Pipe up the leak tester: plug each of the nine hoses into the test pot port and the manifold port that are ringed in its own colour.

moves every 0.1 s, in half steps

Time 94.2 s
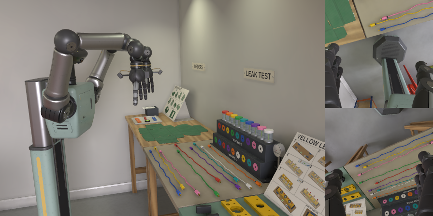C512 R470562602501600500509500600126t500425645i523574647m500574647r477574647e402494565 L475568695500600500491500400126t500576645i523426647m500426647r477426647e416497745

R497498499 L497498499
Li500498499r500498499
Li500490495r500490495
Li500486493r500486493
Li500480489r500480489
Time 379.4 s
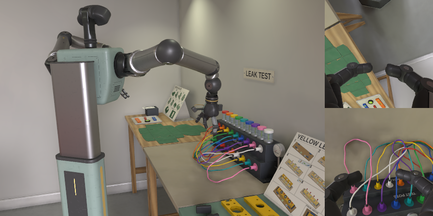C512 R554605604495599516472483594054t500464633i523602629m500535635r477602629e506508546 L414583737500600500403500525019t500520629i523397629m500482631r477398629e344484739

done
